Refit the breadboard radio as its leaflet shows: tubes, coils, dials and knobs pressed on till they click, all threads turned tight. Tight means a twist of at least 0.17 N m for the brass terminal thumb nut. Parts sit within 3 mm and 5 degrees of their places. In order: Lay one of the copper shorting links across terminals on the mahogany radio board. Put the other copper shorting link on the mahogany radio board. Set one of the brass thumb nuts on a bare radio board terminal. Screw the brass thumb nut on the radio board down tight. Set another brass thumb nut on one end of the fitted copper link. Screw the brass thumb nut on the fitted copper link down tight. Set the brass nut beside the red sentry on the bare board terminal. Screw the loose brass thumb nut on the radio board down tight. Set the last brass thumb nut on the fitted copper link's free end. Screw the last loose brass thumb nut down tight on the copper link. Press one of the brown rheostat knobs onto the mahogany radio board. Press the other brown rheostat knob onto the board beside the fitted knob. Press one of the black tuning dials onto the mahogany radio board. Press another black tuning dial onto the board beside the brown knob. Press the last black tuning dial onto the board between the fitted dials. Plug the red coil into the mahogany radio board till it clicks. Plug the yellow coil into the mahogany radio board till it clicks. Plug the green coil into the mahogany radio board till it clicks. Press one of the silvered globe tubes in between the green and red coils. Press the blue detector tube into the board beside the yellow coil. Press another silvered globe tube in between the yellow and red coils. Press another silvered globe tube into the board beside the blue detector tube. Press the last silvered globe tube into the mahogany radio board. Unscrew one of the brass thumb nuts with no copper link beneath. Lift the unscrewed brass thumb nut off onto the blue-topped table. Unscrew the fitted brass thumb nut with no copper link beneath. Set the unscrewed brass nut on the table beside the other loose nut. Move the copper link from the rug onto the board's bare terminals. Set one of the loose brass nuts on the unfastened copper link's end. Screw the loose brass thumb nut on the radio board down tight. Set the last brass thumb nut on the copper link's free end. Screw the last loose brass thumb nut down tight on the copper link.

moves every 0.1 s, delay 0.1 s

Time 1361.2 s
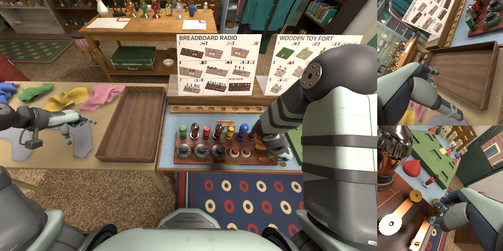C553 R595644316499600501598502483017t513524604i520555605m505553605r492537547e561532299 L406603321500600500449500414061t512511603i513411604m505464562r491466555e432511277

hold
hold
hold
R502501499500499500500t501509498i499495499m500497499
R502501499500498500500t499500500i500500501m500499500
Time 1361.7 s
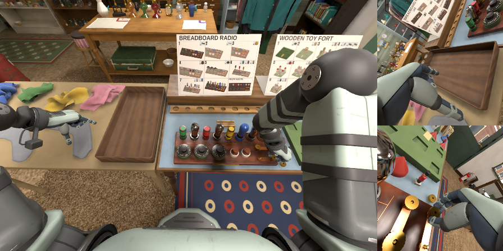C553 R595644316499600501593501464017t513524605i520555605m505553605r492537547e562534300 L406603321500600500449500414061t512511603i513411604m505464562r491466555e432511277

R501501499500494500500t500499500i500501500m500501500
R501501499500487500500
R501501499500471501500t501500500i500501500m500502500
R502501499500455501500i500502500m500502500
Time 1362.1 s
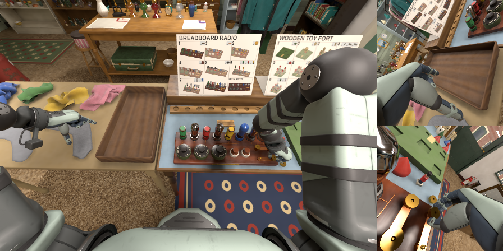C553 R595644316499600500596501473021t513522605i520556606m505554605r492537547e561533300 L406603321500600500449500414061t512511603i513411604m505464562r491466555e432511277

R502501499501447500500t500496500i500505500m500505500
R501501499501447500500t500494499i500506499m500506500r500499504
R501501500501453500500i500504499r500497505
R501501500500458501500i500501500r500498506e526492489
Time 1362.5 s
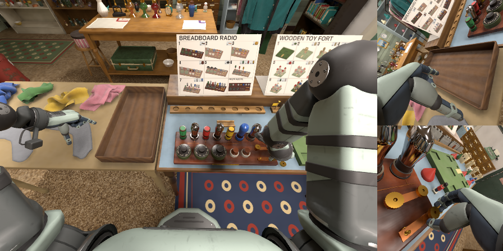C553 R595644316499600500591501542029t513519605i520561605m505559605r492536548e564529298 L406603321500600500449500414061t512511603i513411604m505464562r491466555e432511277

R501501500500462501500t500499500m501501500r500499504e522493489
R501500500501464500500r500500503e531495485
R502500500501466500500
R502501500500466500500
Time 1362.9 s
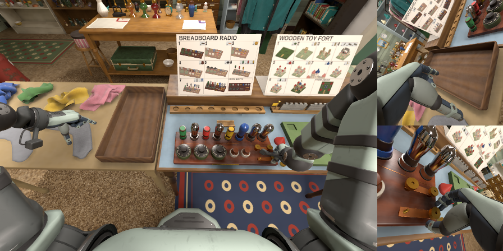C553 R594643316499600501549500587033t513516604i520562605m506562605r492534555e583527290 L406603321500600500449500414061t512511603i513411604m505464562r491466555e432511277

R502501500500463500500
R501501500501459500500
R501501500501455501500
R501501500500450501500
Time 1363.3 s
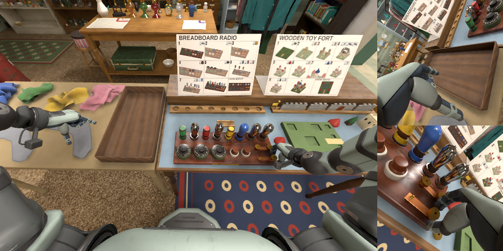C553 R594643317499600501504499600033t513516604i520562605m506562605r492534555e597529282 L406603321500600500449500414061t512511603i513411604m505464562r491466555e431511277

R501501500500446500500
R501502500501445500500
R500502500501445500500e494515519
R500501499500445500500
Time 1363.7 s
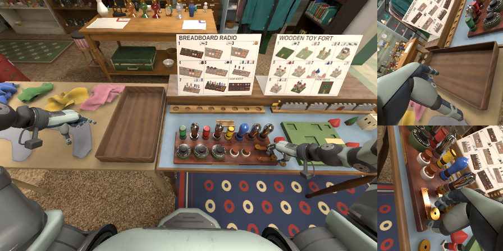C553 R595643318499600502427498569033t513516604i520562605m506562605r492534555e602536283 L406603321500600500449500414061t512511603i513411604m505464562r491466555e431511277

R500501499499446500500
R500501499500446500500
R500502499500446500500
R500502499500446500500
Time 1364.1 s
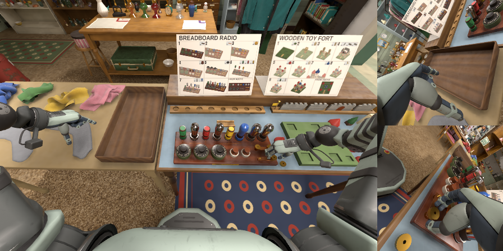C553 R594643318499600502400499506033t513516604i520562605m506562605r492534555e599542290 L406603321500600500449500414061t512511603i513411604m505464562r491466555e431511277

R500501499500447500500
R500501499500447500500
R500501498500446499500
R500501498500446499500
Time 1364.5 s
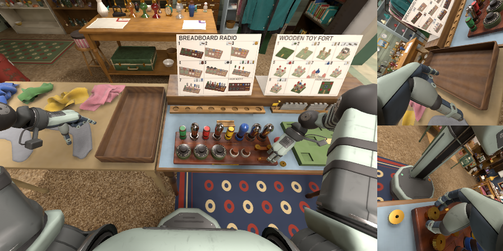C553 R594643317498600502426500433033t513516604i520562605m506562605r492534555e587549301 L406603321499600500449500414061t512511603i513411604m505464562r491466555e431511277

R500501499500454500500
R500501500499474500500
hold
hold
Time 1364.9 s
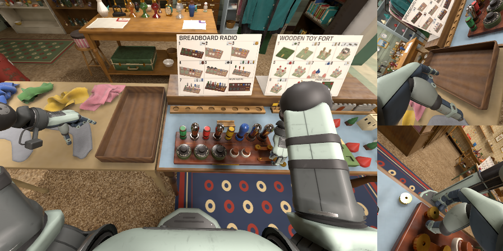C553 R594643317499600501479500402033t513516604i520562605m506562605r492534555e566554308 L406604321500600500449500414061t512511603i513411604m505464562r491466555e432511277

R502501499
hold
Rt500501500i500499500m500499500
R501501499500501501500t500504500i500495500m500496500
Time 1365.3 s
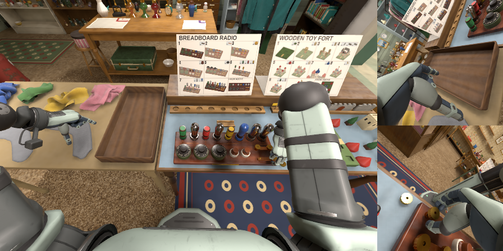C553 R594643317499600501479500402033t513516604i520562605m506562605r492534555e565554308 L406603321500600500449500414061t512511603i513411604m505464562r491466555e431511277

R502501499500502501500t500508500i500492500m500492500
Rt500510500i500495500m500495500
Rt500504500i500494500m500495500
Rt500501500i500498500m500499500
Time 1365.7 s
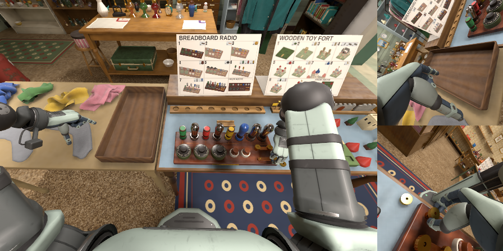C553 R595643317498600500478500403021t513522605i520556605m506555605r492534555e567554308 L406603321500600500449500414061t512511603i513411604m505464562r491466555e431511277

Rt500507498i499495499m499496499r500500499
Rt501515495i499493497m499493497r500500497
R500502500500502500500t502518494i499491497m499492496
R501501500500519500500m500493497
R501501499500540500500t502517495i498489497m500493498r500500498
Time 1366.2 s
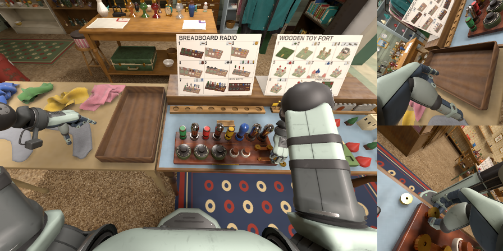C553 R594644317498600500477500403017t512524604i520554605m505553604r492534553e567554308 L406603321500600500449500414061t512511603i513411604m505464562r491466555e431511277

R502501499500552500500r500500498
R502501499500555500500r500500498
R501501500500556500500
R501501500500556500500t504517495m500493497r500500498
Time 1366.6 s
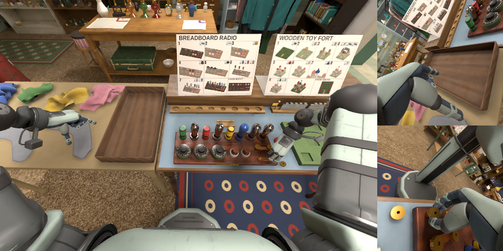C553 R594643317498600501421499438017t511524604i520554605m505552605r492534550e588549300 L406603321500600500449500414061t512511603i513411604m505464562r491466555e431511277

R502501499500556500500t504516496i498490497m500494498
R502501499500555500500t504512497i498492498m500497499r500501498
R502501499500555500500t504513496m500496498
R502501499500555500500t503516495i498491497m500495498
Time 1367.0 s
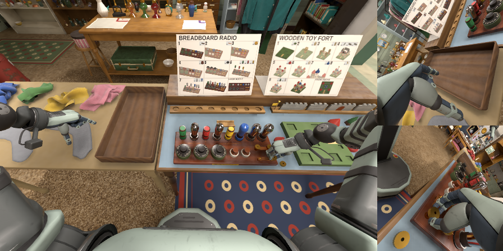C553 R594643318499600501401498515017t512523604i520554605m505552605r492534548e599542290 L406603321500600500449500414061t512511603i513411604m505464562r491466555e431511277

R501501499500555500500t503517495i498489497r500501499
R501501498500555500500t503518494i498489496m500494498
R501501498500555500500
R501501498500555500500
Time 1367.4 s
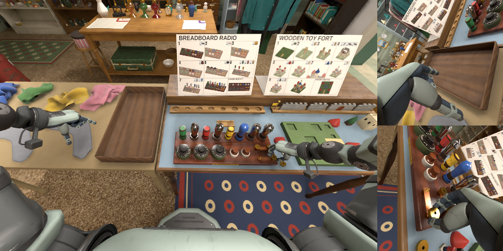C553 R594643318498600501443498582017t512523604i520554606m505552605r492536547e602534282 L406603321500600500449500414061t512511603i513411604m505464562r491466555e431511277

R501501498500550499500
R500501498500543499500e473488513
R500502499499540500500
R500501499499537500500
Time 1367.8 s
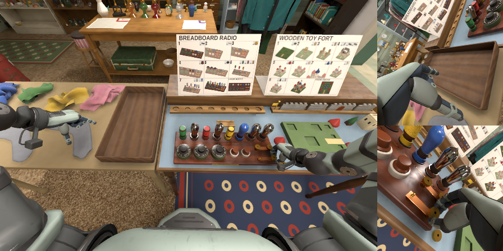C553 R595643317498600501512499599017t512524604i520554605m505552605r492536547e596528283 L406603321500600500449500414061t512511603i513411604m505464562r491466555e431511277

R500501499500534500500
R500502499500532500500
R500502499500533500500
R500501500499536499500
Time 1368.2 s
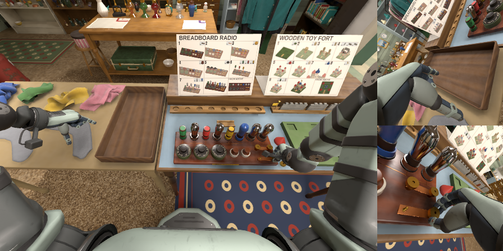C553 R595643316498600501559501581017t512524604i520554605m505552605r492536547e575527293 L406603321499600500449500414061t512511603i513411604m505464562r491466555e431511277

R500501500499539499500
R500501500499544499500
R500502500500550500500
R500501500500554500500
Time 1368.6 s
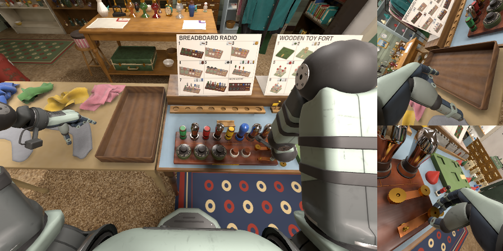C553 R595644316498600500593502537017t512524604i520554605m505552605r492536547e556530299 L406603321500600500449500414061t512511603i513411604m505464562r491466555e432511277

R500501500499555500500
R500501500499540500500
R500501500499518500500
hold
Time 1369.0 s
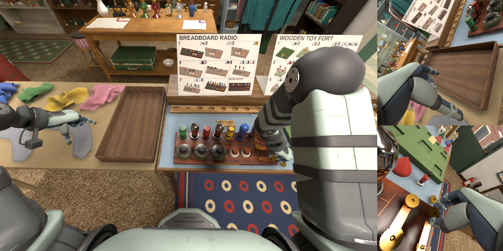C553 R595644316498600501594502467017t512524604i520554605m505552605r492536547e555533300 L406603321500600500449500414061t512511603i513411604m505464562r491466555e432511277

Rt504517495
Rt503511497i499492498m500497499
R501501500500499500500t501505499i499496499m500499499
R500501500500498500500t499500500i499500500m500501500
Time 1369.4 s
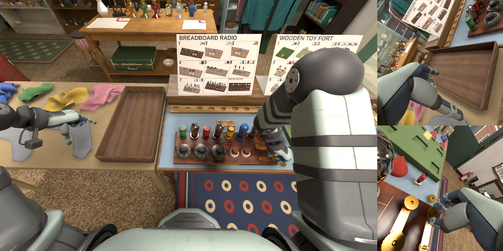C553 R595644316498600501593502463017t513523604i520554605m505552605r492536547e555533301 L406603321500600500449500414061t512511603i513411604m505464562r491466555e432511277

R500501500500495500500i500501500
R501501500500490500500t500499500
R501501499500476500500i500500499m500501500
R502501499501459500500t500498500i500501500m500502500
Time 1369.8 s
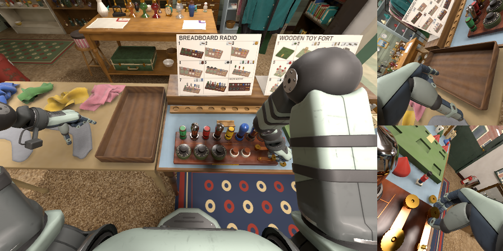C553 R595644316499600500596501471020t512522604i520556606m504554605r492536547e554533301 L406603321500600500449500414061t512511603i513411604m505464562r491466555e432511277

R501501500501449501500t500495500i500506500m500507500r500499501
R501501499500446500500t500494500i500506500m500509500r500499504
R502501499500451500500t500496500i500504500m501506500r500498505
R502501500501459500500r500498505e527492494
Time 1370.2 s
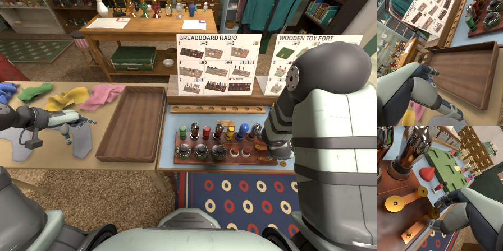C553 R595644316498600500593501537030t512518604i520561605m505560605r492535548e555530299 L406603321500600500449500414061t512511603i513411604m505464562r491466555e432511277

R502501500501463501500r500499505
R501501499500465500500t501500500
R502501499500466500500
R502501500500467500500
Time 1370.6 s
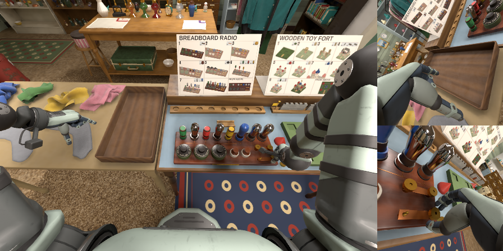C553 R594644317498600501559501581034t512516604i520562605m505562605r492533555e573527294 L406603321500600500449500414061t512511603i513411604m505464562r491466555e432511277

R502501500501465500500
R501501500501461500500
R501501500501457500500
R501501500500452500500
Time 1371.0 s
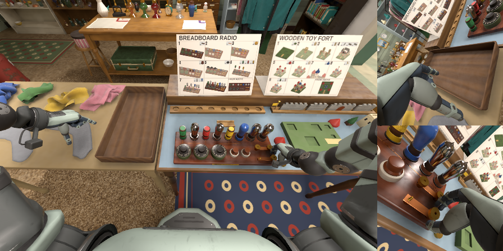C553 R594643317499600501512499599034t513516604i520562605m505562605r492533555e595529283 L406603321500600500449500414061t512511603i513411604m505464562r491466555e431511277

R501501500500448500500
R501501500500446500500
R501501500500445500500
R500502499500445500500
